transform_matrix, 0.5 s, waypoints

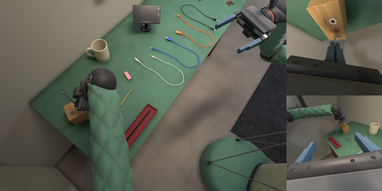R 638 -53 326, 45 87 -19, 89 -46 -3, 110. L 969 414 143, 47 40 -78, -64 77 0, 4. Camera 633 446 737, 24 -33 -91, -80 -60 1
right matrix: 0.111 0.886 0.450 0.638 0.152 -0.463 0.873 -0.053 0.982 -0.029 -0.186 0.326; gripper: 0.110
left matrix: -0.603 -0.642 0.474 0.969 -0.501 0.767 0.401 0.414 -0.621 0.005 -0.784 0.143; gripper: 0.004

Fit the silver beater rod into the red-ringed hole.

right matrix: 0.110 0.886 0.450 0.638 0.151 -0.463 0.874 -0.053 0.982 -0.028 -0.185 0.326
left matrix: -0.603 -0.641 0.475 0.969 -0.500 0.767 0.401 0.414 -0.621 0.004 -0.784 0.130; gripper: 0.000
